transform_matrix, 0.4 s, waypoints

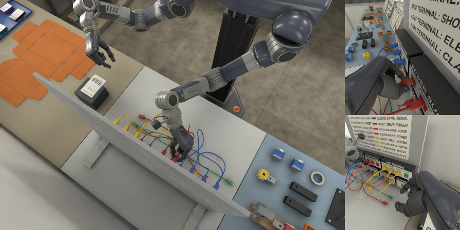R 414 -364 273, -1 62 -79, 96 24 17, 12, tips 15 28 124, 15 66 126, 7 43 74, -10 40 66, -21 39 59. L 591 77 180, 57 3 -82, 0 -100 -4, 0, tips 13 -36 124, 16 -58 125, 7 -45 63, -10 -43 56, -21 -42 51. Base. Camera 738 181 1056, -31 -23 -92, -54 84 -3
right matrix: -0.290 0.957 -0.015 0.414 0.749 0.236 0.619 -0.364 0.596 0.168 -0.786 0.273; gripper: 0.012; thumb: 0.015 0.028 0.124; index: 0.015 0.066 0.126; middle: 0.007 0.043 0.074; ring: -0.010 0.040 0.066; little: -0.021 0.039 0.059
left matrix: 0.820 0.005 0.572 0.591 -0.016 -0.999 0.032 0.077 0.572 -0.035 -0.820 0.180; gripper: 0.000; thumb: 0.013 -0.036 0.124; index: 0.016 -0.058 0.125; middle: 0.007 -0.045 0.063; ring: -0.010 -0.043 0.056; little: -0.021 -0.042 0.051
base: 0.000 0.000 0.000

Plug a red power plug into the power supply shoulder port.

right matrix: -0.289 0.957 -0.016 0.414 0.750 0.237 0.618 -0.364 0.595 0.167 -0.786 0.273; thumb: 0.014 0.028 0.125; index: 0.015 0.067 0.126; middle: 0.006 0.043 0.074; ring: -0.010 0.040 0.067; little: -0.021 0.039 0.058
left matrix: 0.818 -0.001 0.576 0.602 -0.020 -0.999 0.027 0.073 0.575 -0.034 -0.817 0.179; thumb: 0.021 -0.068 0.109; index: 0.023 -0.025 0.107; middle: 0.007 -0.045 0.062
